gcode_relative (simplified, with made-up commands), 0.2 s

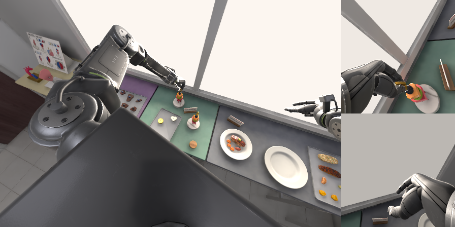R 591 -201 421, 25 51 -82, 91 -42 0, 21, tips 13 16 104, 13 63 105, 5 37 63, -9 34 55, -18 32 50. L 573 309 179, 0 0 -100, -98 21 0, 1, tips 14 -32 104, 19 -45 105, 6 -46 105, -8 -33 49, -18 -34 44. Base. Head 37 62. Camera 103 39 819, 38 29 -88, 60 -80 0

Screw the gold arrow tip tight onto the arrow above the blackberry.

T1 G91 G1 X0.0 Y0.0 Z0.0 A0.0 B0.0 C0.0 S20.9
T2 G91 G1 X0.3 Y-0.6 Z0.3 A0.2 B0.0 C-19.8 S0.0
